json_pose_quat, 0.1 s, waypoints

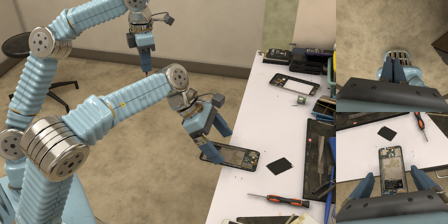R 557 -260 36, 42 -42 -80, -71 -71 -1, 94. L 498 81 117, 0 0 -100, -18 -98 0, 7. Camera 167 -832 695, 31 72 -62, 90 -44 -6
{"right": {"position": [0.557, -0.260, 0.036], "rotation": [0.117, 0.877, -0.364, 0.290], "gripper": 0.094}, "left": {"position": [0.498, 0.081, 0.117], "rotation": [0.000, 0.996, -0.090, -0.001], "gripper": 0.007}}

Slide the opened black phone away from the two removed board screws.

{"right": {"position": [0.557, -0.260, 0.034], "rotation": [0.117, 0.878, -0.364, 0.288]}, "left": {"position": [0.498, 0.082, 0.117], "rotation": [0.001, 0.996, -0.088, 0.000], "gripper": 0.000}}
